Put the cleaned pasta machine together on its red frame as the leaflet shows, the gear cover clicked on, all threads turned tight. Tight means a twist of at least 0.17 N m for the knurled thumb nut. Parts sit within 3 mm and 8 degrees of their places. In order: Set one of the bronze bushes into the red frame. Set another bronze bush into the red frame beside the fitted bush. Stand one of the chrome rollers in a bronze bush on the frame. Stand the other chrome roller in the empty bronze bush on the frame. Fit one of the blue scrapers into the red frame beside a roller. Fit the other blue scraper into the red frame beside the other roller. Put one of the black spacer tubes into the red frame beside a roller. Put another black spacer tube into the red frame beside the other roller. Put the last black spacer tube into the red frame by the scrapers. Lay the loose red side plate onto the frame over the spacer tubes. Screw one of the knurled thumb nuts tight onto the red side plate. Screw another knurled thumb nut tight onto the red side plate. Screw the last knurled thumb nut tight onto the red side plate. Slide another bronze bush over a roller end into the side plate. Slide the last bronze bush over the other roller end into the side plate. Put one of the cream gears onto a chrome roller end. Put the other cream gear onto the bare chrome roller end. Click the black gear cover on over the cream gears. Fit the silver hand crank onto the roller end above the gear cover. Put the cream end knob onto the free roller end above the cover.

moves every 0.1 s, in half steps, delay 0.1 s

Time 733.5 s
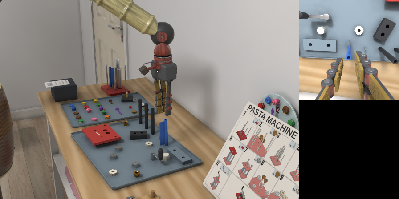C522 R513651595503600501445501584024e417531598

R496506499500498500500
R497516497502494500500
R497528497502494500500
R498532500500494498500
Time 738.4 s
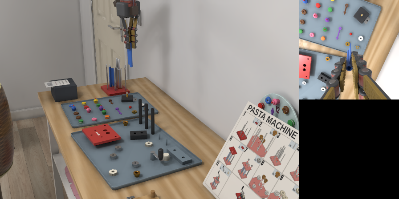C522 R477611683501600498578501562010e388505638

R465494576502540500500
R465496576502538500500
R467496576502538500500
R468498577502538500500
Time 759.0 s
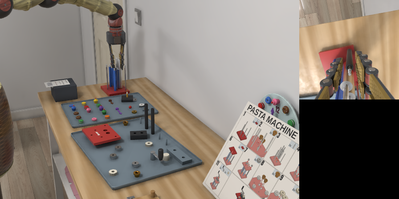C522 R457661761499600500597501526026e392557684

R497480495
R499462496
R499438498
R497424495
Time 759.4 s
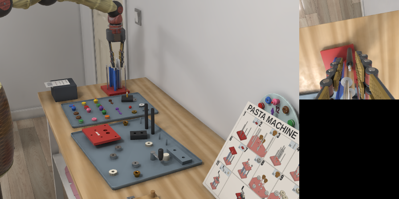C522 R457654761499600500597501526026e391553683

R497416495
R500418494
R503434480
R509452463
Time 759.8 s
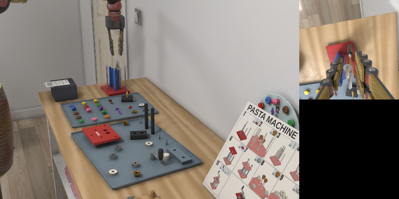C522 R457638760500600500597500526026e390544681

R516466436500498500500
R523470417
R525476401
R529484394500498502500
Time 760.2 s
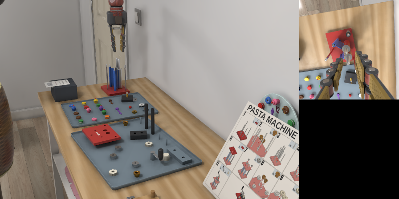C522 R462633744500600500596500527026e391531671

R530490390
R531494390498498500500
R531496390
R530498390500498500500
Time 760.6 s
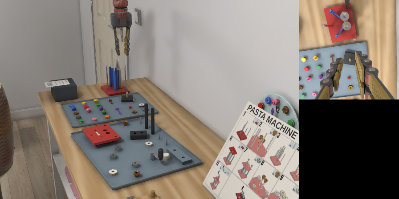C522 R468632721500600500596500528026e392522658

R530500388500498500500
R530500388498498500500
R532504390
R532506390498498500500
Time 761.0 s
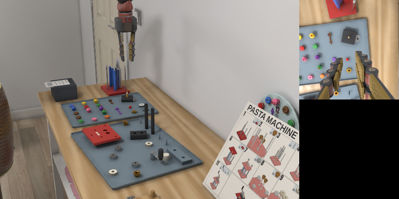C522 R475633698500600500596500529026e395516647

R530508390
R530506390
R530508390500498500500
R530512390
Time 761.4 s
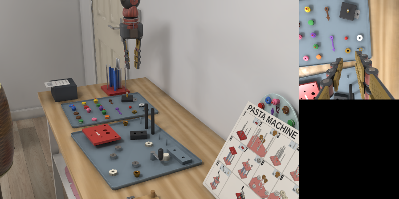C522 R482635674499600501595500531026e398514635

R529514392498498500500
R531514394
R529516394499498498500
R526520395
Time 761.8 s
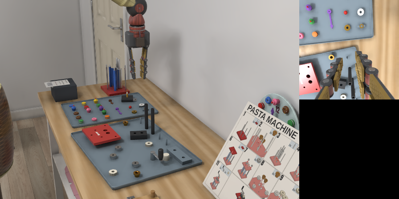C522 R489639651500600501595500532026e402515625

R524522405498498500500
R520524419
R515528440
R510532461
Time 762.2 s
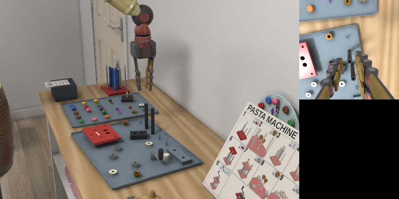C522 R494645634499600501594501533026e406518617

R502530482
R499524496
R496512501
hold
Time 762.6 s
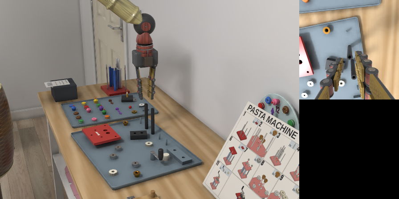C522 R495651631499600500594501533026e409522616

hold
hold
R498506501
R500518502
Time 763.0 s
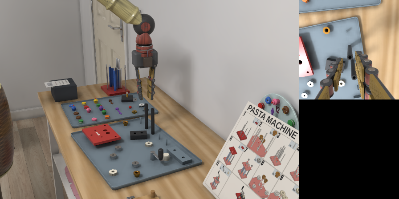C522 R495651631500600500594500533026e409522616

R500528502
R500532502
R496534501
R496528499
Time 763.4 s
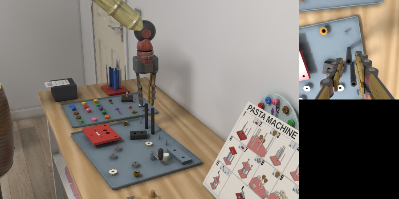C522 R495659631499600500594501533026e411526617

R496520499
R496514499
R498506501
hold
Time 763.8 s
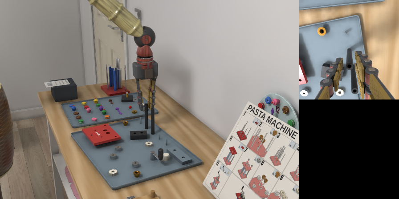C522 R495663631499600500594501533026e413528617

hold
hold
R496496499500500498483
hold
hold
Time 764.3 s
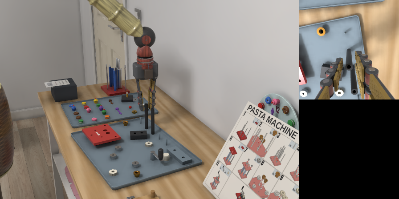C522 R495663631500600500594500533026e412528617

hold
hold
hold
hold
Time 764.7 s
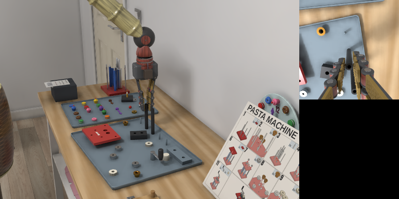C522 R495663631500600500594500533012e412528617

hold
R498492501
R498480501
R498464501
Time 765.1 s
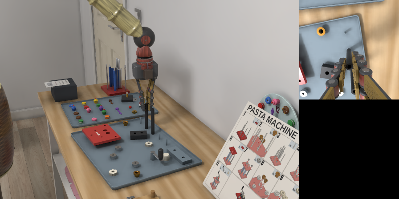C522 R495663631500600500594500533012e412527617

R495444503
R493430511500498500500
R489422528
R484426548500498502500
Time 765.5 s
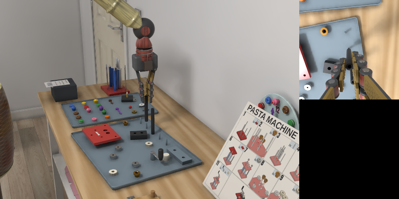C522 R494651633501600500594499533012e407520618

R481428567500496502500
R478434581500496500500
R475442591500496500500
R472446594500496500500
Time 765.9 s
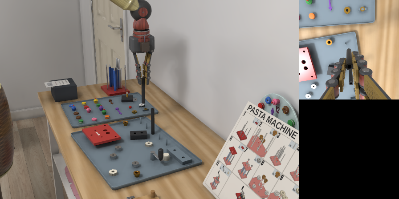C522 R491637648500600500593500536012e401513625

R474452597502494500500
R474456597501494502500
R473460598500494502500
R471462600500494500500
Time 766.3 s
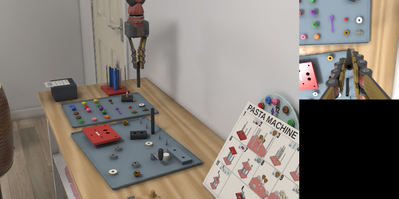C522 R486627669500600500592500540012e397511634

R470466602502496500500
R472466602502496500500
R473470600502494500500
R473472600502494500500
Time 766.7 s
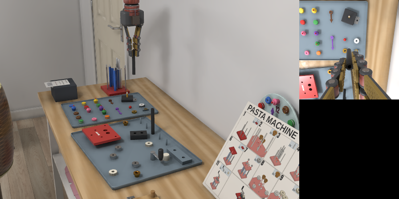C522 R480620691500600499590500543012e394512644

R472474602502494500500
R472476602
R471480600500496500500
R471482598502494500500
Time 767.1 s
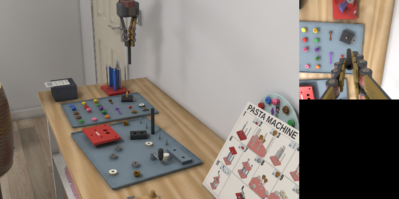C522 R475616714500600499589501546012e393517655

R475488591502494500500
R479492577502496500500
R484500556
R488510538502498500500
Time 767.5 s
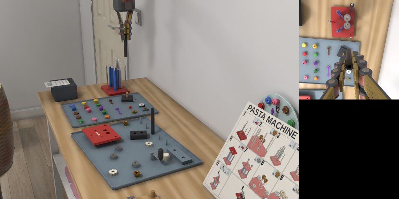C522 R470614733499600499587501549012e392524664

R494526517
R497540503
R499540496
R499528496
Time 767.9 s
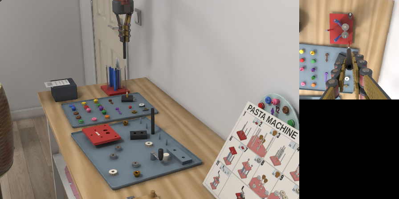C522 R469620737499600499587501550012e393528666

R499512496
hold
R499496498500500498500
hold
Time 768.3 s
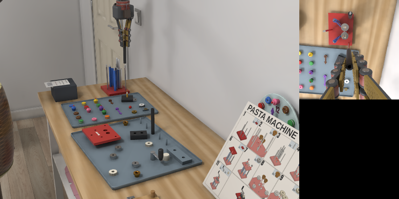C522 R469624737499600500587501550012e393529667

hold
hold
hold
R500496494
R500496490
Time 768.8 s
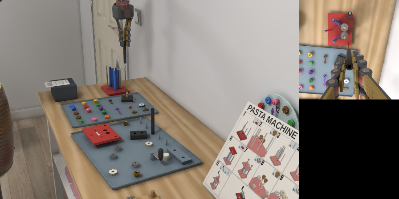C522 R469624737500600500587500550012e393529667

hold
hold
hold
R497502497
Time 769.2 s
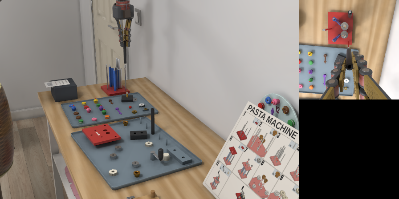C522 R469624736500600500587500550012e393528666

R495506497502500499500
R495504497
hold
hold
